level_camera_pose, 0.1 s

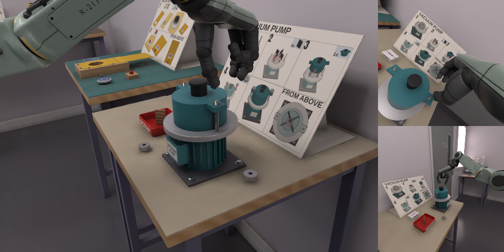R 62 178 587, 6 100 7, 80 -8 59, 40, tips 20 27 148, 31 86 150, 8 85 149, -13 49 80. Base. Camera 405, -3 44 90, 100 6 0
R515545397506600507580492559040t500500500i500500500m500500500r500500500 B500500500

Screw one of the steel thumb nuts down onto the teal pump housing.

R520551393500600501570499572040i500499500
